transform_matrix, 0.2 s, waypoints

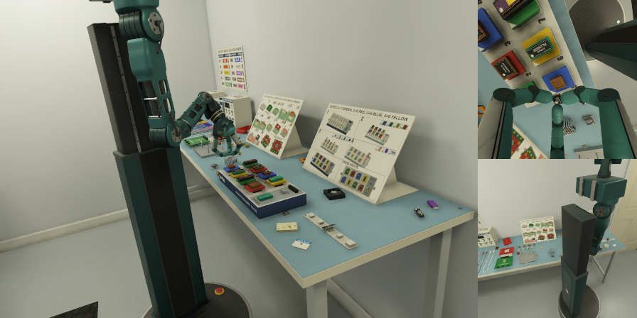R 31 283 114, 4 9 -100, -95 -31 -6, 16, tips 0 -18 136, 13 8 135, -14 8 137. Base. Camera 1061 -391 509, -78 54 -32, 60 79 -11
matrix: 0.314 -0.949 0.038 0.031 -0.947 -0.310 0.087 0.283 -0.071 -0.063 -0.995 0.114; gripper: 0.016; thumb: 0.000 -0.018 0.136; index: 0.013 0.008 0.135; middle: -0.014 0.008 0.137
base: 0.000 0.000 0.000

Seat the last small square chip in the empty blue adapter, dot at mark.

matrix: 0.314 -0.949 0.033 0.034 -0.947 -0.310 0.087 0.283 -0.072 -0.058 -0.996 0.113; gripper: 0.013; thumb: 0.000 -0.016 0.135; index: 0.012 0.006 0.134; middle: -0.013 0.006 0.136
base: -0.004 0.000 0.001
